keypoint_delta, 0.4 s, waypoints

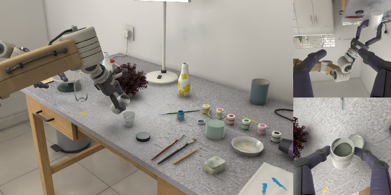R -94 498 1059, 40 81 42, 11 41 -90, 40, tips 0 -28 145, 0 28 145. L -336 426 1074, 74 21 -64, 65 0 76, 64, tips 0 41 146, 0 -40 147. Camera 589, 0 42 91, 100 1 0

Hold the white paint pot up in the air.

R519506490469506504457502534t500526491i500464485 L501499500502502502496502496i500500500
